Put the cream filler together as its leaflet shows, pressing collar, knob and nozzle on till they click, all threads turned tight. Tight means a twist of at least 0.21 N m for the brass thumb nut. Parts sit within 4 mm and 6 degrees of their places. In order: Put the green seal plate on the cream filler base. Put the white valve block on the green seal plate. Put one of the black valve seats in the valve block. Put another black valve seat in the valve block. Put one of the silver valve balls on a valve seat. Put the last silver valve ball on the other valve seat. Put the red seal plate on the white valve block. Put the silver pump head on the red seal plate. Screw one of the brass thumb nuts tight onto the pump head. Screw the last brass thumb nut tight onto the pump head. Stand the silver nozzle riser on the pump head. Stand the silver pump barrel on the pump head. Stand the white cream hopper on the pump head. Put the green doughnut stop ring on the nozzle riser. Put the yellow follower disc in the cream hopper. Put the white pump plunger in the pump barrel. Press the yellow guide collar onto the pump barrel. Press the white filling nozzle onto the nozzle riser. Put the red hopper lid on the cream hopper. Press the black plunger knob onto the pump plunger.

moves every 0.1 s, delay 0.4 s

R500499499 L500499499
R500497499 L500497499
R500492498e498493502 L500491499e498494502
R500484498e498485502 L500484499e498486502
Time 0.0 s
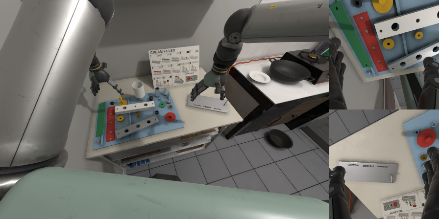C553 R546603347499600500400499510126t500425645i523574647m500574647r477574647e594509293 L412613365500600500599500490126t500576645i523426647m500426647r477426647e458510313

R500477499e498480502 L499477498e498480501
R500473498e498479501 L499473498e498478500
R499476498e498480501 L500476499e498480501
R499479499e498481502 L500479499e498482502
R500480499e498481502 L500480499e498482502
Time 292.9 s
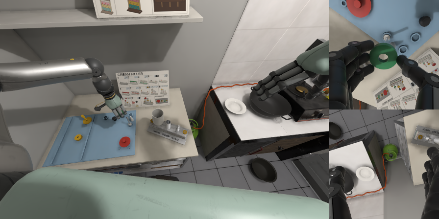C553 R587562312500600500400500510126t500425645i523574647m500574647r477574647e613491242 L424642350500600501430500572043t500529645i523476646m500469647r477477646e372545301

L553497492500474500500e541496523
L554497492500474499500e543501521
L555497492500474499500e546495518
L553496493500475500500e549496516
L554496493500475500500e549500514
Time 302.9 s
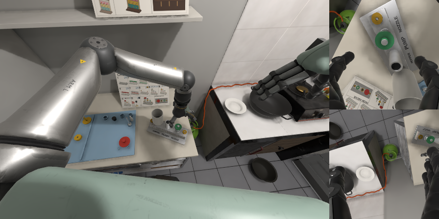C553 R586562312499600500400499510126t500425645i523574647m500574647r477574647e612491241 L515646338504600503423505437100t500560645i523398629m500443647r477397629e445543327

L445505508t500491500m500512500e458498496
L447508507500499501500t500491500m500512500
L447508507500499501500t500491500m500512500
L446509507500499501500t500491500m500505500
L447508507500499501500t500491500m500505500e460502487
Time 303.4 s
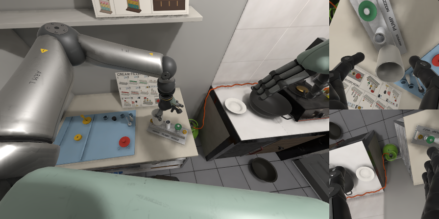C553 R586562312499600500400499510126t500425645i523574647m500574647r477574647e612491242 L493634341502600503424504435071t500550645i523398629m500462647r477397629e426535326

L446508507500499501500t500490500e462501485
L447508507501499501500t500489500e464503484
L447508507501499501500t500497499m500504499e466504483
L447508508500498501500t500490498i500501502m500516495r500503503
L447508508t500497500i500500501m500500499r500500501
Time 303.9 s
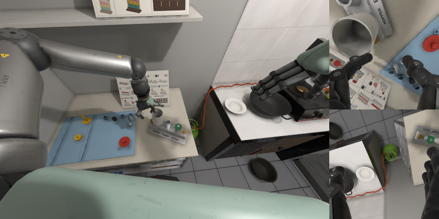C553 R586562312499600500400499510126t500425645i523574647m500574647r477574647e612491241 L464639346501600504425503434046t500538645i523398629m500474647r477397629e402536320

L447508507501499501500t500496500m500496501
L448508507501499502500t500498500e475505481
L448508507t500498500r500499499e478508482
L447508508500499501500i500499499e478513481
L447508508501498501500
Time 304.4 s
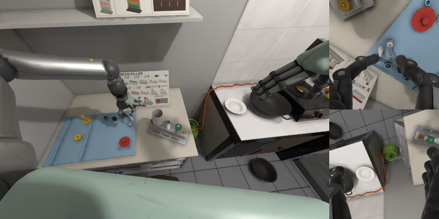C553 R586562312499600500400499510126t500425645i523574647m500574647r477574647e613491242 L435644350500600504426503432029t500528644i523397629m500482645r477398630e383539310

L449507508m500499500
L448508507501499501500i500498498
L448508507500499501500e489512488
L447508507500499502500e492510491
L448508507501499502500e495505494
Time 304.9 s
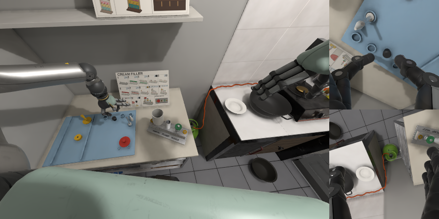C553 R586562312499600500400499510126t500425645i523574647m500574647r477574647e613491242 L405649355498600505428502431032t500526645i523399631m500477646r477399630e370544298

L449508508501499501500e496506496
L449507508501499501500e500512499
L448507507501498501500
L447507507
L448507508501499502500
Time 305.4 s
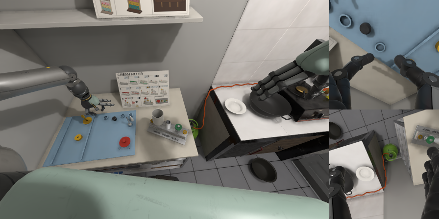C553 R586563312499600500400499510126t500425645i523574647m500574647r477574647e613492242 L376655359496600505429501430033t500526645i523399631m500476646r477399630e364549291

L452507508
L458507506500499501500
L467508505
L482511502
L492511500
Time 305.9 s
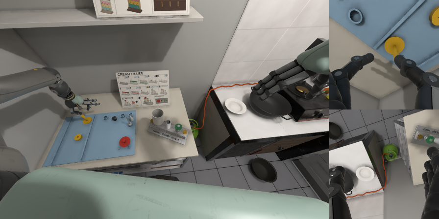C553 R587562312500600501400500510126t500425645i523574647m500574647r477574647e613491242 L347659364494600506431500428033t500526645i523399631m500476646r477399630e365554293

L498505499
L501499499501500501500
L502498498
hold
hold
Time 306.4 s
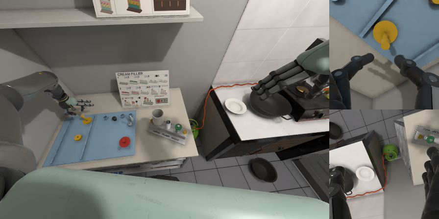C553 R586562312500600500400500510126t500425645i523574647m500574647r477574647e613491241 L335665366494600505431500427033t500526645i523399631m500476646r477399630e372561300

hold
hold
L502498499
L503498498
L503498498
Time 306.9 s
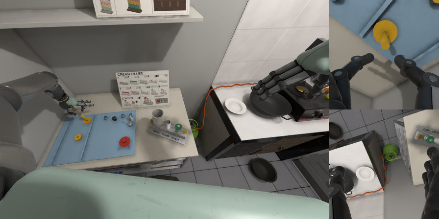C553 R586562312500600500400499510126t500425645i523574647m500574647r477574647e613491242 L335665366494600506431500428033t500526645i523399631m500476646r477399630e371561300

hold
hold
L501505498
L501511497
L501516497
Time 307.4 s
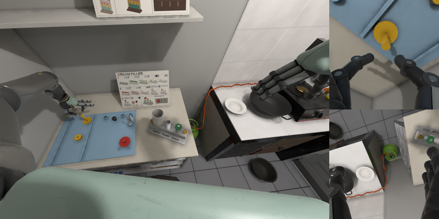C553 R586562312500600500400500510126t500425645i523574647m500574647r477574647e613491242 L335665366493600506431500428033t500526645i523399631m500476646r477399630e371561299

L501518498t500499500i500498498m500501500
L501517498t500496500m500505500
L502512499t500492500m500508500
L502505499t500490500m500511500
Lt500499500i500498498m500502499
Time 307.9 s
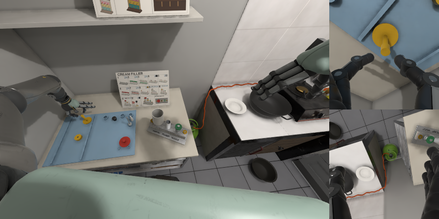C553 R586562312500600500400499510126t500425645i523574647m500574647r477574647e613491242 L335670365494600506431500427032t500526645i523399631m500476646r477399630e372564300

L500498498t500496499i500499499m500507498r500500499
Lt500492497i500502502m500512495r500503502
Lt500489496i500505504m500516494r500506505
Li500507505r500506504
Lt500491497i500507505r500504503
